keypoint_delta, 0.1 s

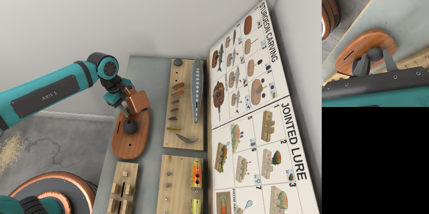R -147 724 409, 27 94 -20, 59 0 81, 40. Base. Camera 1645, -2 87 50, 100 3 0

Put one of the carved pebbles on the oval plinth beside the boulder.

R500507500506501508494500492
